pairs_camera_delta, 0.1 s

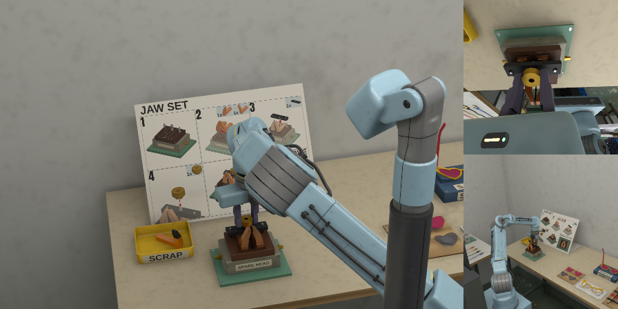R 45 139 1668, 4 87 49, 94 -20 29, 27. Base. Camera 1877, -4 -87 -50

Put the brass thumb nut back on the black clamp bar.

position x=+0 y=+0 z=+0 grip=+11 | base forward=+0 left=+0 turn_left=+0.0
